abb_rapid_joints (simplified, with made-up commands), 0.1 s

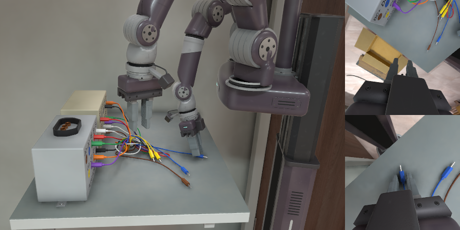R joints -51 28 73 65 36 27 -150, 200 77 25, -30 6 -95, 23 97 -1, 25. L joints 40 18 17 115 6 30 -91, 326 394 238, 3 -4 -100, -72 -69 1, 25. Torso joints 854. Base. Camera 131 1083 524, 15 -93 -34, -98 -17 4
T_ROB_R: MoveAbsJ [-50.6,28.5,72.8,64.6,36.3,27.3,-150.3], v10, fine, tool0;
T_ROB_R: g_MoveTo 24.7;
T_ROB_L: MoveAbsJ [39.5,18.1,16.8,115.2,6.2,30.0,-91.0], v10, fine, tool0;
T_ROB_L: g_MoveTo 24.8;
Set_torso [854.0];
Set_base [0.0,0.0,0.0];

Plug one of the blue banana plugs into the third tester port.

T_ROB_R: MoveAbsJ [-50.5,29.8,73.1,63.3,36.8,26.9,-151.0], v60, fine, tool0;
Set_base [0.1,0.0,0.0];
